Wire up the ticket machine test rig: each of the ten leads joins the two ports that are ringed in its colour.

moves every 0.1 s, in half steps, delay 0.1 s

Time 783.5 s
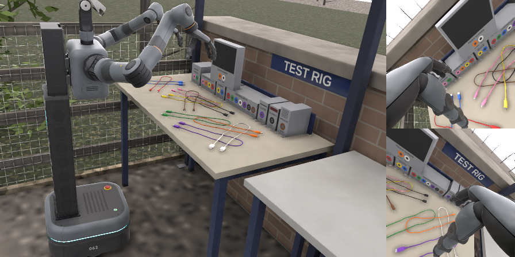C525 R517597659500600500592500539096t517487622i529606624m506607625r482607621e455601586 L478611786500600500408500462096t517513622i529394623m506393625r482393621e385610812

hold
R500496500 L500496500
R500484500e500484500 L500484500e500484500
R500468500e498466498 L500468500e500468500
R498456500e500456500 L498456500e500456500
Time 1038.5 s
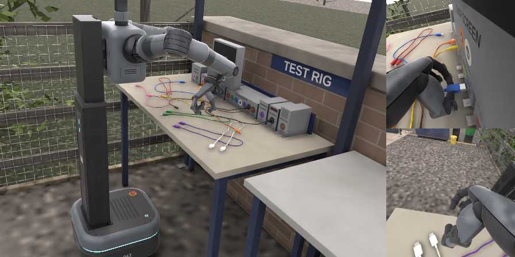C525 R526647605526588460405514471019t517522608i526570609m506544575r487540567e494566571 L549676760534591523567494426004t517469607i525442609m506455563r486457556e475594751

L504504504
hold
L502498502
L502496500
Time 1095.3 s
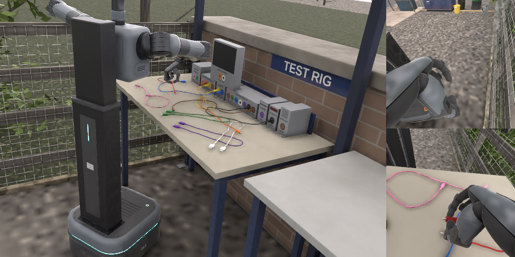C525 R484666772522593470402519490001t517530608i524552609m506545564r486543557e519599712 L356647786463588529536485592018t517478608i526429609m506456574r487459566e320566756

R544474505495446493500t502509496i499491494
R548482503495446493500t502510496i499490493
R550488503497446494500t502512495i499489492
R552490506499446492500t503513494i499488491
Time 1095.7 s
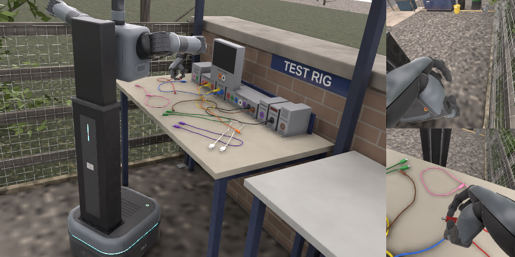C525 R495661774536591479416522451001t517531608i524552609m506545564r486543557e513595718 L356647786463588529536485592018t517478608i526429609m506456574r487459566e320566756

R554494506499446492500
R554498504499446492500
R556502504501446492500
R558504504501448494500
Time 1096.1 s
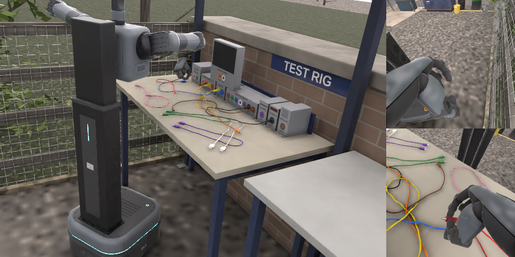C525 R507661776547588496444526421001t517531607i524552609m506545564r486543557e512590719 L356647786463588529536485592018t517478608i526429609m506456574r487459566e320566756

R558506504501448494500t502509497i499491494r500500499
R556510506501446492500t502507497i499492495
R556516506503446492500t502506498i499493496
R555522508505448494500
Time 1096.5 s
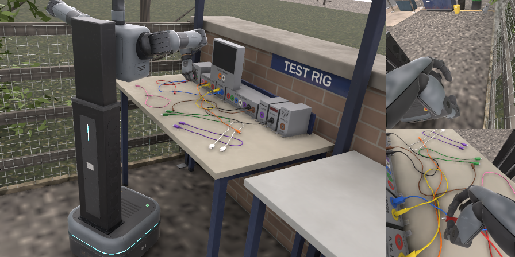C525 R520663778548586517481529406001t517531608i524552609m506545564r486543556e515586717 L356647786463588529536485592018t517478608i526429609m506456574r487459566e320566756

R555528508505450494500t502507497i499492495
R553534508504452496500t502509496i499491493
R545542509502462496500t502510496i499490493
R535544510502474498500t503511495i499489492
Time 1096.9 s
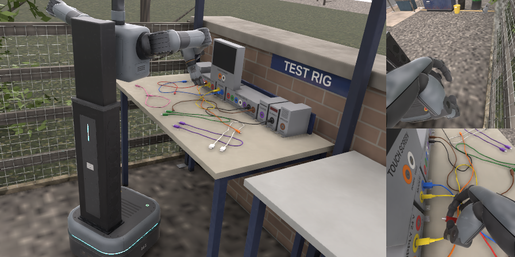C525 R531671780542584535515531406001t517531608i524552609m506545564r486543556e520586713 L356647786463588529536485592018t517478608i526429609m506456574r487459566e320566756

R523538509502486498500t503513494i499488491
R513526505
R506514503t502511495i499489492
Rt502507497i499493495
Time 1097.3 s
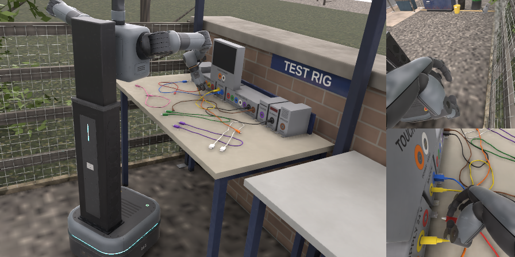C525 R535677782540583538522532408001t517531608i524552609m506545564r486543556e519589713 L356647786463588529536485592018t517478608i526429609m506456574r487459566e320566756

Rt502505498i499494496
hold
R498498498t502506498
R490498495
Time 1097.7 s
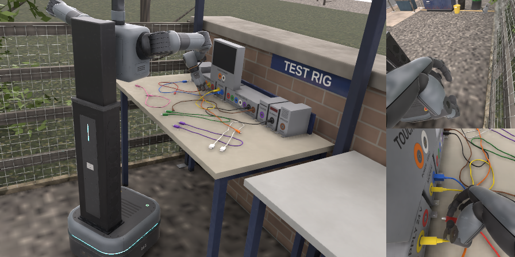C525 R535677782540583538521532408001t517530608i524552609m506545564r486543556e519589713 L356647786463588529536485592018t517478608i526429609m506456574r487459566e320566756

R479496488
R466494478
R457492471
R451492467498508502500
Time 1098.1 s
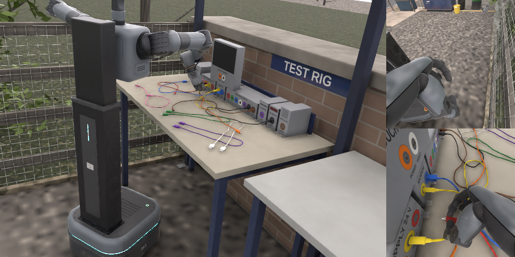C525 R528676778540583539521532408001t517531608i524552609m506545564r486543556e521587712 L356647786463588529536485592018t517478608i526429609m506456574r487459566e320566756

R450494462498518502500
R456496465496528504500
R463498470496536504500t502507497i500492495
R469502472495542506500t502506498i500494496
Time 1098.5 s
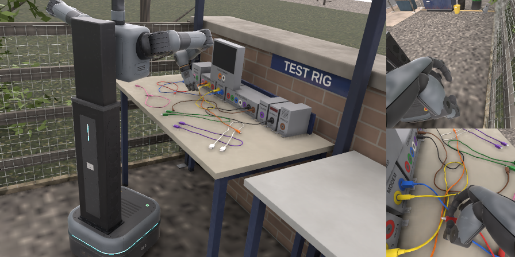C525 R518675770545585528502530405001t517531608i524552609m506545564r486543556e521587712 L356647786463588529536485592018t517478608i526429609m506456574r487459566e320566756

R473504475495544506500
R476504479494544503500
R480506480494542503500
R484510482495542506500
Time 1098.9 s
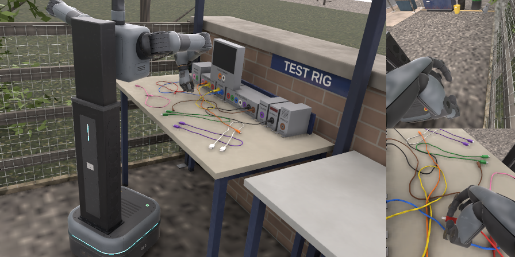C525 R513676764549587509470526408001t518530608i524552609m506545564r486543556e520592713 L356647786463588529536485592018t517478608i526429609m506456574r487459566e320566756

R486516484495542506500
R487522487496534504500
R489526489498522502500
R493524493500512502500
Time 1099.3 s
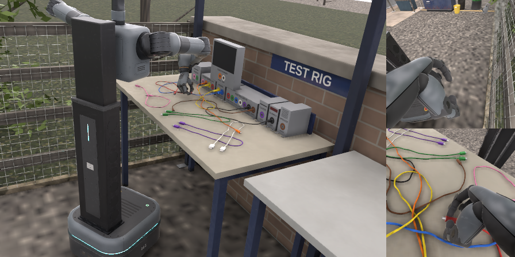C525 R510681760547588494447523418001t518530608i524552609m506545564r486543556e519598712 L356647786463588529536485592018t517478608i526429609m506456574r487459566e320566756

R496520498t501505499i500495497
R498512498t500502499i500498499
Rt500499500i500501500
Ri500501500
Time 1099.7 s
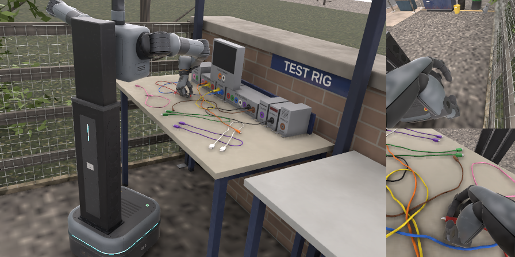C525 R509683760546588493445522420002t517530608i524552610m506545564r486543556e519600712 L356647786463588529536485592018t517478608i526429609m506456574r487459566e320566756

Rt500498500i500502500
Rt500497500i500502500
Rt500494499i500507499m500500502r500499502
Rt500493500i501513499m500499505r500499505
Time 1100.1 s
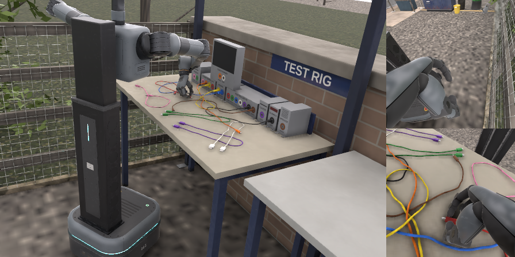C525 R509683760546588493445522420008t517526608i525556609m506545564r486542556e519599712 L356647786463588529536485592018t517478608i526429609m506456574r487459566e320566756

Rt500497500m500500506r500497506
Rt500501500m500500506r500498506
Rt500504500m500500506r500499505
Rr500501504
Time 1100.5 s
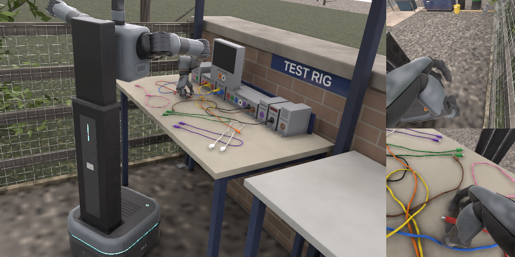C525 R509683760546588493445522420015t517524608i526567609m506544572r487540564e519599712 L356647786463588529536485592018t517478608i526429609m506456574r487459566e320566756

R500498500m500500503
R500496500
R500494500r500500501
R500494500
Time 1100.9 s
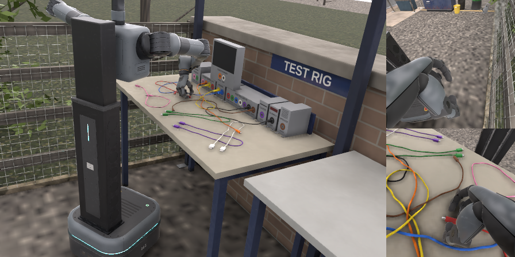C525 R509683760546588493445522420013t517526608i526567609m506544575r487541566e519599712 L356647786463588529536485592018t517478608i526429609m506456574r487459566e320566756

R498494500
R494492501
R488490503
R481486504
